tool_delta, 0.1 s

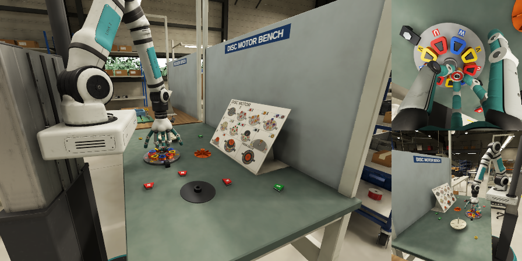R -166 326 824, 1 100 -1, 16 -1 -99, 25, tips 0 -20 146, 91 -29 145, 12 17 146, -12 17 146, -90 -29 145. Base. Camera 389, 0 28 96, 100 1 0

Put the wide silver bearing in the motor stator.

R488486509501498497485t500507497i500499500m495494497r504495497l499500500 B500500500
